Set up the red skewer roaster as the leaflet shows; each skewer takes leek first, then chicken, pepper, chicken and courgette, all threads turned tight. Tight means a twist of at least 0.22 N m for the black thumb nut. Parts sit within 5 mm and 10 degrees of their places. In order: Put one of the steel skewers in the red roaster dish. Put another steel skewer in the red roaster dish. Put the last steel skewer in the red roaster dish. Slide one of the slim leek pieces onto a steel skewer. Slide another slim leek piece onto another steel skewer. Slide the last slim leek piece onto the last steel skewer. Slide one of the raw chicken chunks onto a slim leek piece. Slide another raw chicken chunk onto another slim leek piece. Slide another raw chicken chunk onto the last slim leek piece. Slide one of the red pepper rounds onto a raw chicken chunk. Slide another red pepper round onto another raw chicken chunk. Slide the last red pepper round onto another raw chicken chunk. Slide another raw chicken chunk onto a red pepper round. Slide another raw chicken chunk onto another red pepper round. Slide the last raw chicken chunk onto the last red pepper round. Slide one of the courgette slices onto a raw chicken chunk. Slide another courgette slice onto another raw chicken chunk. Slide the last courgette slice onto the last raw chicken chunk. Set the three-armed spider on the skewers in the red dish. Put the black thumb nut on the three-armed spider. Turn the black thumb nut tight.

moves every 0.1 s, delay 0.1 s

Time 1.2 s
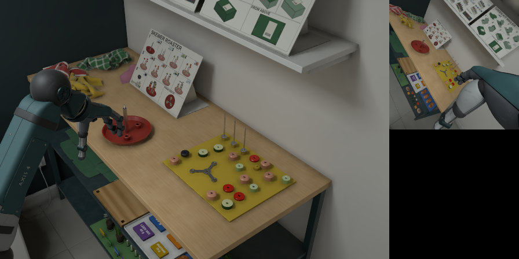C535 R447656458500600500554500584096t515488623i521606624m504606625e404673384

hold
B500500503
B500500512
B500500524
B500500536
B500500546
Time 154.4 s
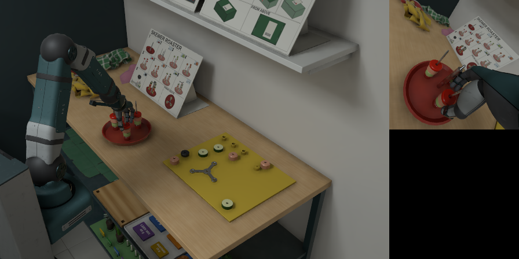C535 R433750616500600500534500594048t515515624i524578626m507578625e408631533

R501470500
R501455500
R505450500500501500500t500501500i500499500
R520456501501506501500
R536469501501511502500m500499500
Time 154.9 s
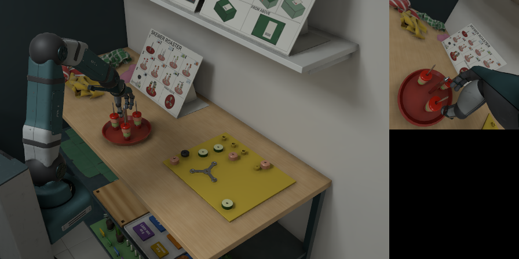C535 R437729616500600501537499593048t515516624i524578626m507578625e404626520

R548487501501514503500
R555501500502515503500
R557508496502516503500
R558510490502516502500
R557512484502516502500
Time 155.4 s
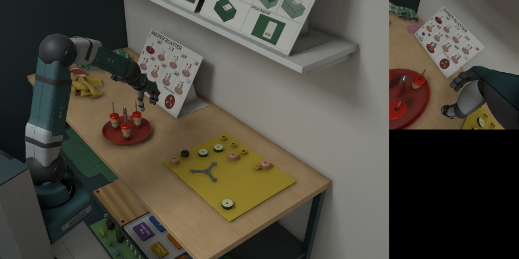C535 R463728615494600505561500580047t515516624i524578626m507577625e412629524

R555513479503516502500
R554513476503515501500
R554513475502514501500
R555513475502514501500
R555513475502514501500
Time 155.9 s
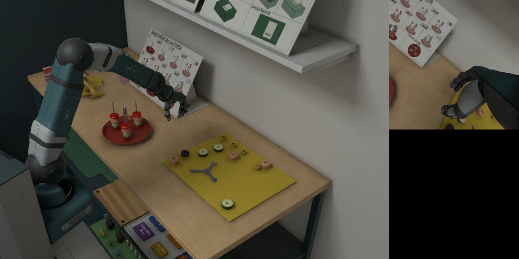C535 R490734605493599510580499560047t515516624i524578626m507577625e424633526

R554513475503514501500
R553513474503514501500
R554513474503514501500
R554513475502513501500
R553514475502513501500
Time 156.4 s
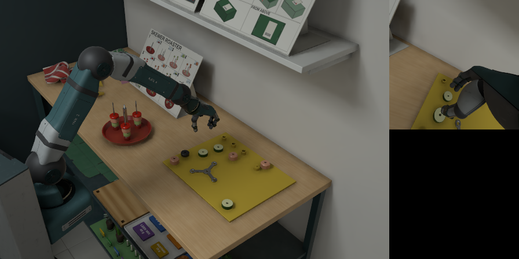C535 R518741593493598517592500539047t515516624i524578626m507577625e437640526

R552514475503512501500
R549518477503511500500
R543523479502510500500
R529527486502506500500
R515527492501503499500
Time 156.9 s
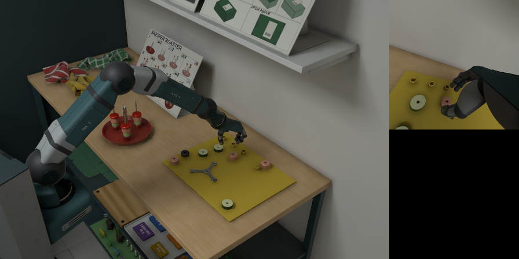C535 R539750583494597522598501522047t515516624i524578626m507577625e449649526

R506517496
hold
hold
hold
R499511501
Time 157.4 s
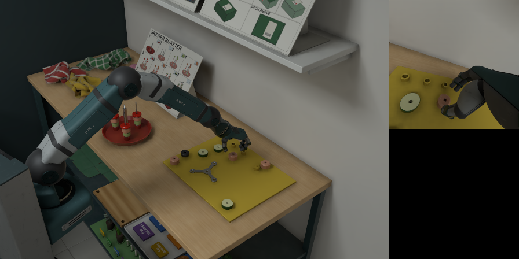C535 R542755582496597522598500520047t515516624i524578626m507577625e453654527

R499522502
R500525502
R501520502
R500512500
hold
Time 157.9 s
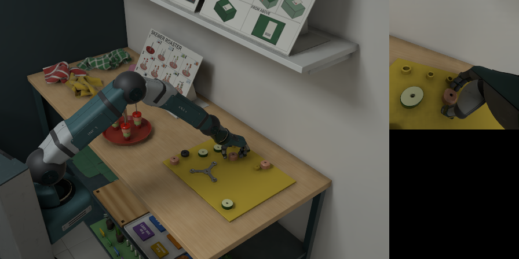C535 R542765583496597522598500521047t515516624i524578626m507577625e456659529

hold
Rt500505500i500494500m500495500
hold
Rt500505500i500494500m500495500
Rt500504500i500494500m500495500
Rt500504500i500494500m500495500
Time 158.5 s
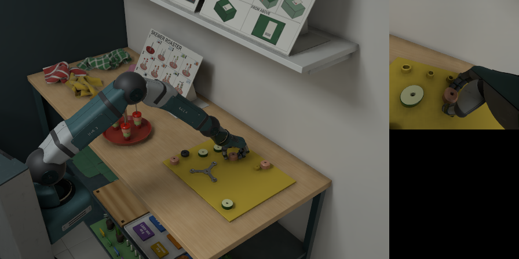C535 R542765583496597522598500521037t515520625i524572626m507572625e457659529

Rt500504500i500494500m500495500
Rt501500500i500499500m500495500
Rt500502499i500497499m499500500
Rt501507499i499496499m499499500
Rt500509498i499495499m500499499
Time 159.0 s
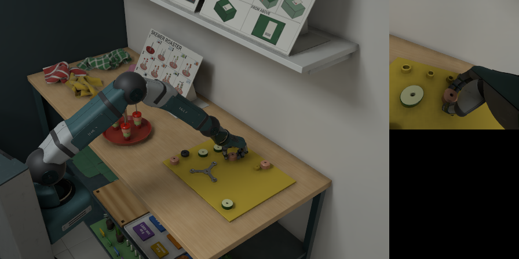C535 R542765583496597522598500521031t515522625i524567626m506567625e457659529

Rm500498499
hold
Rt501506499m500497499
hold
Rt501507499
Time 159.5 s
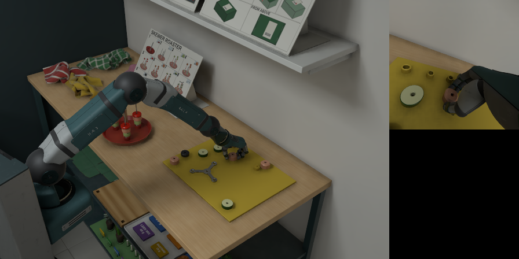C535 R542765583496597522598500521029t514523624i524567626m506567625e457659529

R500499500
R500492500
R499483501
R496470502500499500500
R490462504
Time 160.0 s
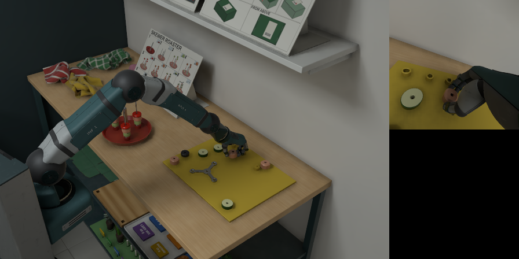C535 R542761583496597522598500521029t515523624i524567626m506567625e456657528

R477462509500497500500
R464469515500495500500
R456476520499493501500
R452482521499492501500
R450486522500492500500
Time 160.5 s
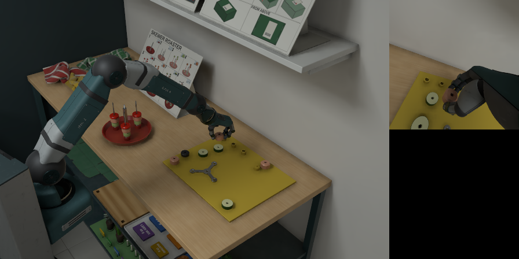C535 R526744589494597522596500529029t515523624i524567626m506567625e444644526

R449486523500491500500
R449486523500491501500
R450486523500491501500
R450486523500491501500
R449485523500490501500
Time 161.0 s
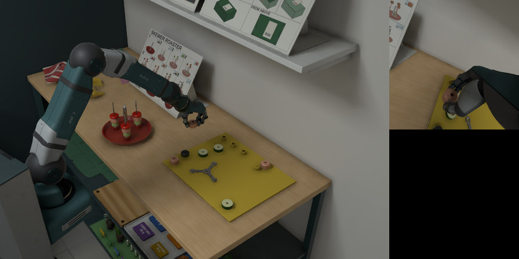C535 R500737600491597521590499544029t515523624i524567626m506567625e429635526

R449485523500490500500
R449486523500490500500
R449486523500490501500
R449486523499489501500
R450486525500489501500
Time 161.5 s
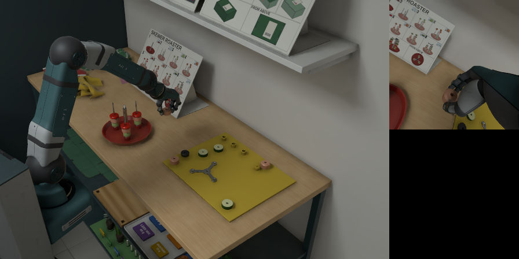C535 R474729611487597519581499559029t515523624i524567626m506567625e417629524

R451488529500489501500
R454492534500489500500
R457495539500489500500
R462500541500490500500
R467505539500492501500
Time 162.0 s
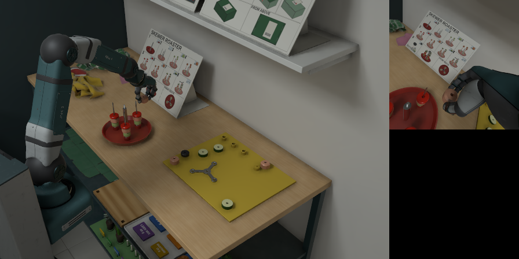C535 R449725629484598515566500575029t515523624i524567626m506567625e410630528

R476511529500494501500
R486514518501497500500
R493510508
hold
R499501500500500500500
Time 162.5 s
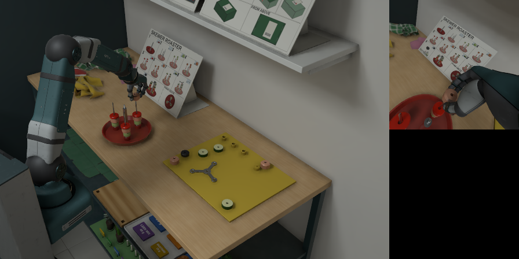C535 R443729638482597514561500579029t515523624i524567626m506567625e410633535

hold
hold
R500502500
R500505500
R501509500
R501513500
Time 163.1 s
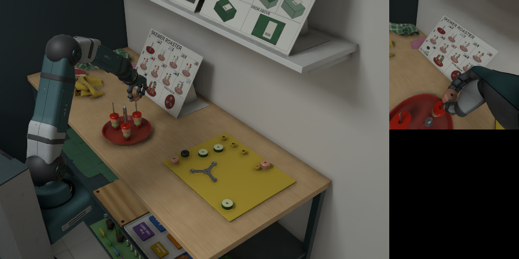C535 R442731638482597514561500579029t515523624i524567626m506567625e410633536

R500522500
R500530500
R500532500
R500526499t500505499i500496499m500498499
R500514499t500502500i500499500m500499500
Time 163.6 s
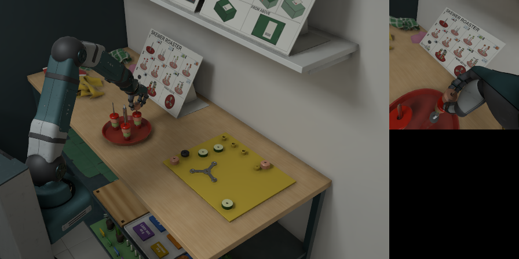C535 R443744638482597514561500579029t515523624i524567626m506567625e413638543

Rt500499500i500501500m500501500
R500500500t500497500i500504500m500503500
Rt500495500i500505500m500505500
Rt501492500i500510500m500509500
Rt501496500i500507500
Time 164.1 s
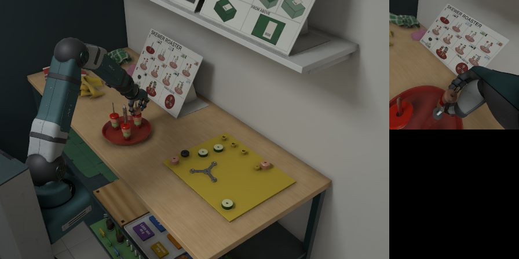C535 R443747638482597514561500579038t514519624i524572626m506571625e413639543

hold
hold
hold
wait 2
R500487500
R501472499
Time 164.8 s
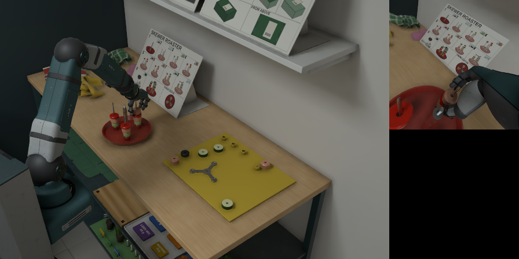C535 R443746638482597514561500579047t515516624i524577626m506577625e413639543

R501458497
R503453491500501500500
R509463476500504501500
R515478460501508501500
R518493451501509501500
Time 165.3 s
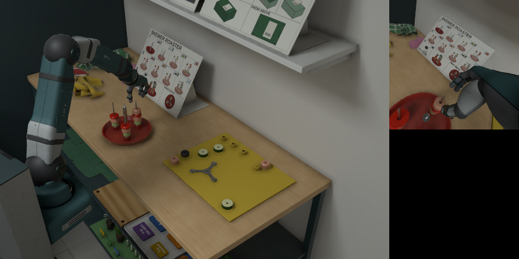C535 R445727631482597515565500576047t515516624i524577626m506577625e409629528

R520502448501510501500
R523509448501512502500
R526513450501513502500
R530516454501513501500
R534520457501514501500
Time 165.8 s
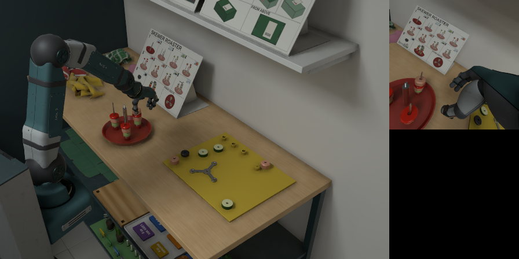C535 R456729605484596522579499561047t515516624i524577626m506577625e407625515

R536522459502515501500
R537524460502516501500
R538524460502516501500
R537524461502515501500
R534529463502514501500
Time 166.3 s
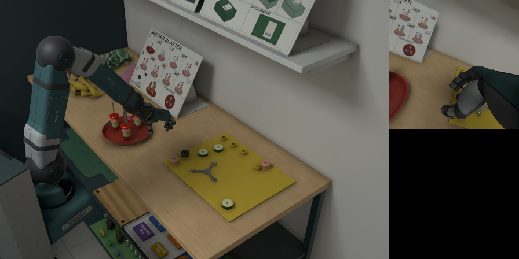C535 R474740586488595530593500538047t515516624i524577626m506577625e415626515

R529532468502512501500
R520532478501508500500
R511528488500504500500
R505517494
hold
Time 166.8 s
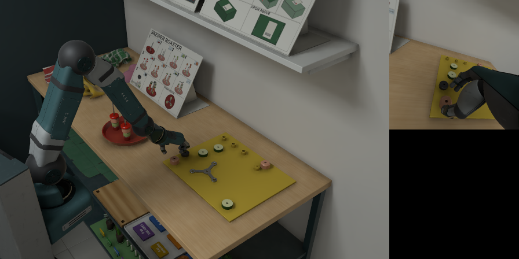C535 R484755575492594534597500523047t515516624i524577626m506577625e426631520

hold
hold
R502510503
R502520505500499500500
R501524505
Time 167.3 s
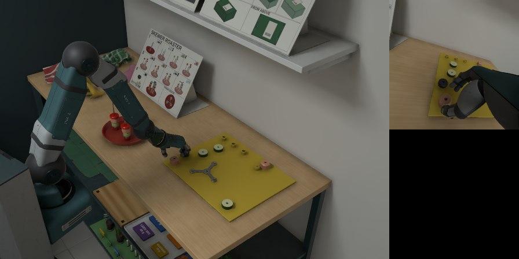C535 R484758575492594533597500523047t515516624i524577626m506577625e429634522

R500521502
R500512500
hold
hold
Rt500506500i500493499m500495500
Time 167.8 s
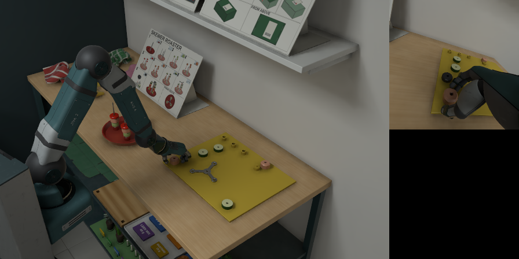C535 R485765576492594533597500524047t515516624i524577626m506577625e433637526

hold
Rt500506500i500494500m500495500
Rt500504500i500495500m500495500
Rt500504500i500495500m500495500
Rt500504500i500495500m500495500
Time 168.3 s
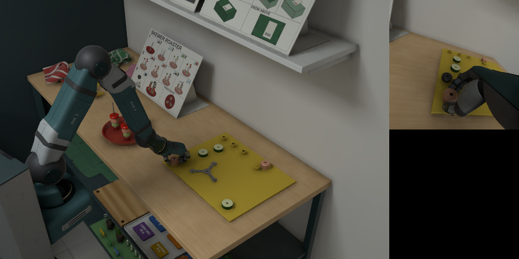C535 R485765576492594533597500524032t515523624i524569625m506570625e433637526

Rt500499500i499500500m500495500
Rt500502500i499499500m500499500
Rt500507499i499497499m500499499
Rt501508498i500496499
Rm500498499
Rt501506499
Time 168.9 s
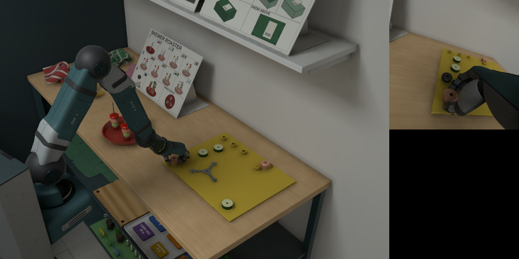C535 R485765576492594533597500524028t515524624i524568626m506567625e433637526

Ri499496499
hold
hold
R500492500
R500482500
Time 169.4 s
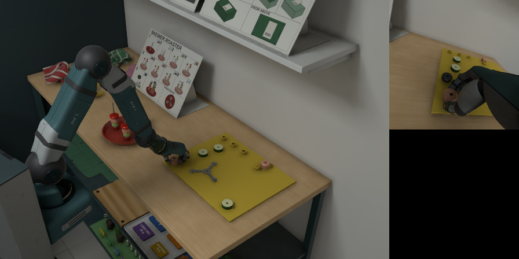C535 R485765576492594533597500524028t515524624i524567625m506567625e432636525

R497469502500499500500
R494461506500498500500i500495499m500497499
R485459515500495500500t501506499
R477461524500492500500
R470467531500490500500t501507498
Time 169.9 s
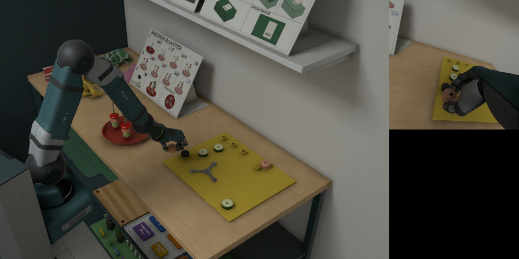C535 R480748580490594533596500529028t515524624i524567625m507567625e418628516

R467471534500489500500
R465473536500488500500
R464474537500488500500t501507499
R463475538500488501500
R462475537500489501500
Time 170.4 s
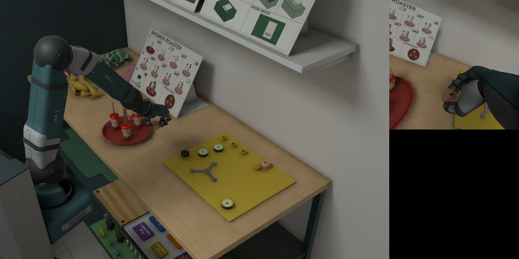C535 R464732597484594530588499548028t515524624i524567625m507567625e408624513

R458479535501488501500
R454485532501488500500
R452494527500488500500
R454502521500489501500
R465510514500492501500
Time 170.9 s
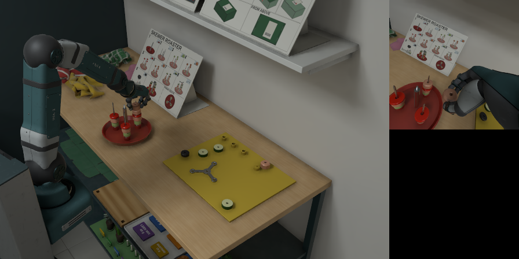C535 R444725612479594526577500563028t515524624i524567625m507567625e404624513

R478515509501495500500
R489512505
hold
R498500500500500501500
hold
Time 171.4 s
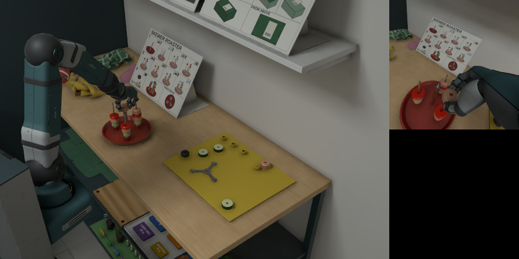C535 R434729616477594525572499570028t515524624i524567625m507567625e403625517

R500500500
hold
R501503500
R501505500500500500500
R501509500
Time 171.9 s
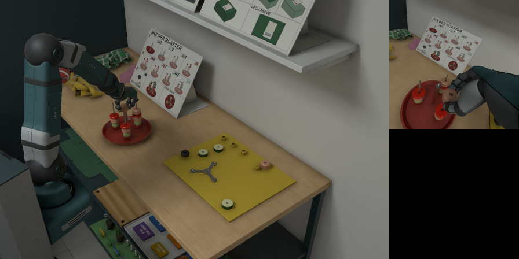C535 R434730616476594525572500569028t515524624i524567625m507567625e403625517

R500513499
R500523499
R500531500
R501532501
R500526500t501506499i499496499m500498500
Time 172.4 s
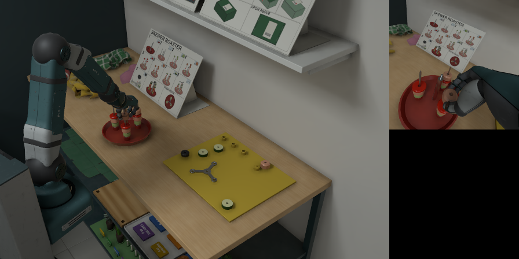C535 R434743616476594525572500569028t515524624i524567625m507567625e407628526

R500515499t500502500i500499500m500499500
Rt500499500i500501500m500501500
Rt500497500i500503500m500503500
Rt500495500i500505500m500505500
Rt500492500i500510500m500509500
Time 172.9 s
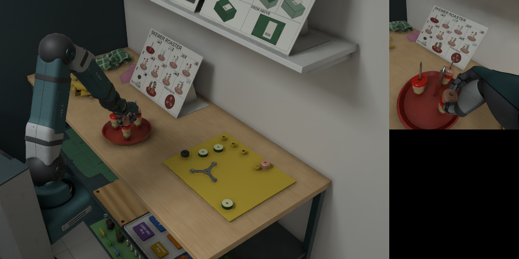C535 R434747616476594525572500569032t515522624i524569626m507569625e408630529

Rt500495500i500507500
hold
hold
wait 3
R500487500
R500473500
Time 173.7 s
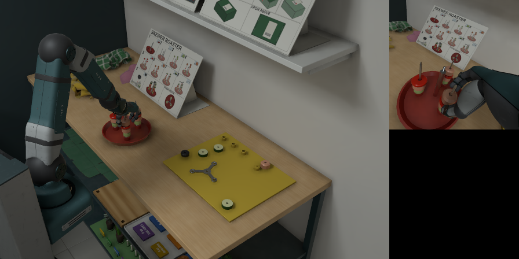C535 R434746616476594525572500569046t515516624i524577626m507577625e408630529

R502458500
R505453500499499499500
R515462501498498496500
R525477502498497494500
R531491503497496492500
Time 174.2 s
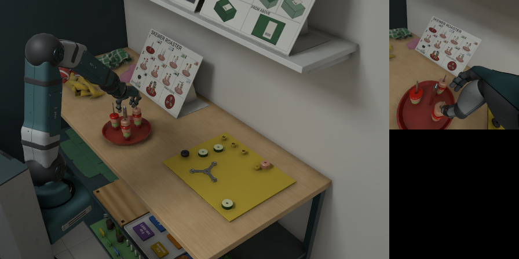C535 R437728616479595524571499570046t515516624i524577626m507577625e404625517

R534500502497496491500
R534504502497496491500
R535504501496496491500
R537505498496496492500
R538506494497497492500
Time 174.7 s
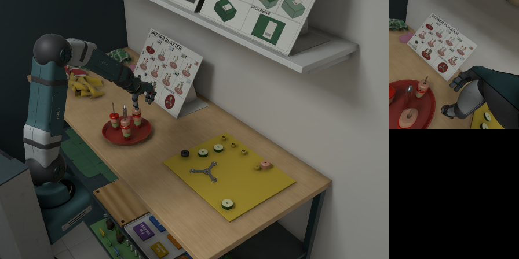C535 R456727617493598516564493576046t515516624i524577626m507577625e410627522

R540506490497499493500
R542506486497500493500
R543507483496501494500
R543507481496501494500
R543508481496501494500
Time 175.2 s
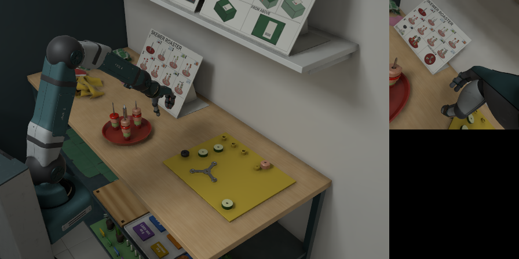C535 R477730610504599509563490577046t515516624i524577626m507577625e417630524

R544507481496501494500
R544507481496501494500
R544507481496501494500
R543508481496501495500
R543508481496501495500
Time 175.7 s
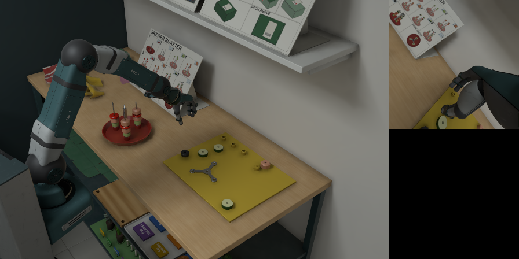C535 R498734602514599503563489577046t515516624i524577626m507577625e425633525

R543507481495500495500
R543507481495500494500
R543507481495500495500
R543507481495499495500
R543507482495499495500
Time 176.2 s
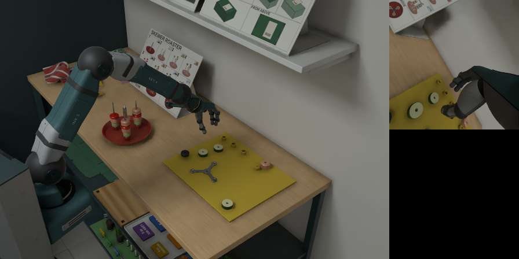C535 R520738592522597494562491578046t515516624i524577626m507577625e436639526

R543508482495499495500
R542508481495499495500
R542507481495499495500
R543507482494499496500
R543508482494498496500
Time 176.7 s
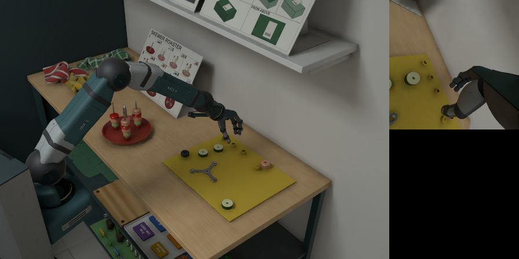C535 R543742583530594485560494580046t515516624i524577626m507577625e447648527

R543508482494498495500
R541508482495498495500
R538513483495498496500
R534520485495498497500
R523524490497499498500
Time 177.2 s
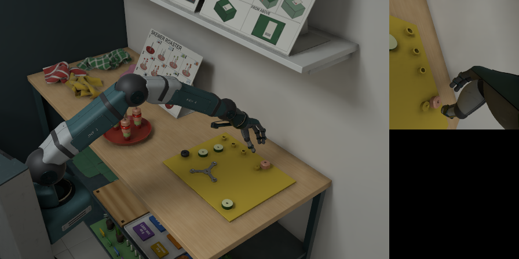C535 R567748573537589475557499582046t515516624i524577626m507577625e462664526

R511524495
R503515498
R501505499500499499500
R500500500
hold
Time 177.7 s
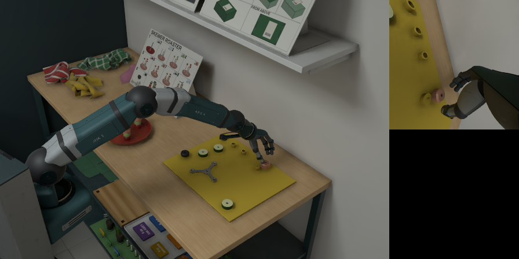C535 R571756570539588474556500583046t515516624i524577626m507577625e465670526

R500500500500500500500
hold
R500505501
R500515502
R500522502
R500523501
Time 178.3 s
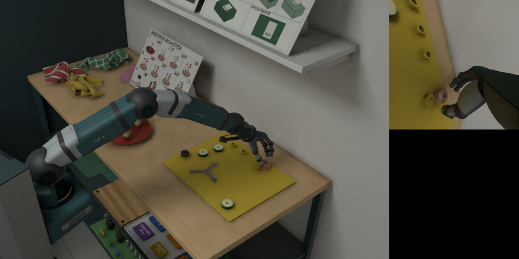C535 R571761571539588474556500583046t515516624i524577626m507577625e466673527

R499516500
R499507500
hold
hold
Rt500506500i499494500m500495500
hold
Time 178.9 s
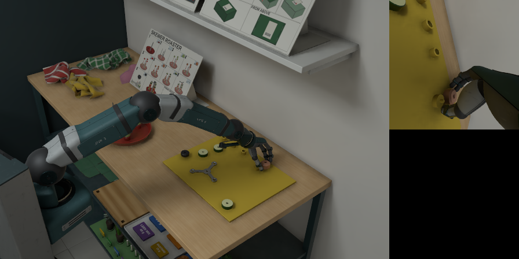C535 R571765571539588474556500583046t515516624i524577626m507577625e467675527

Rt500506500i500494500m500495500
Rt500505500i500494500m500495500
Rt500504500i500494500m500495500
Rt500501500i500499500m500495500
Rt500499500m500498500
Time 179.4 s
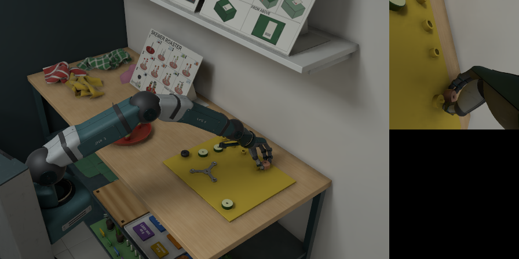C535 R571765571539588474556500583031t515523625i524568626m507568625e467675527

Rt501505499i500496499
Rt501509498i499494499m500498499
Rt501507499i500496499m500499499
hold
Rm500498499
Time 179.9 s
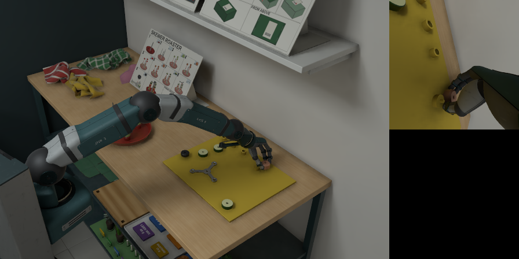C535 R571765571539588474556500583029t515524624i524567626m507568625e467675527

hold
hold
R500492500t500506499
R499482500
R496469502500499500500
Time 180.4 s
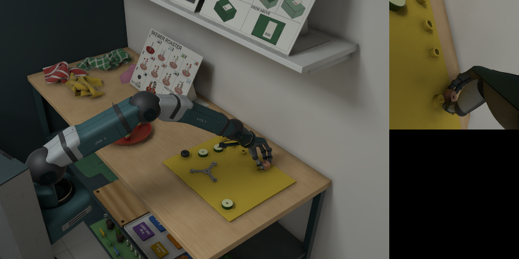C535 R571764571539588474556500583029t515524624i525567625m507568625e466674527

R489462505
R476463510500497500500
R462471515500495500500
R453480519500494500500t501507498i499496499
R450486520500494501500m500497499
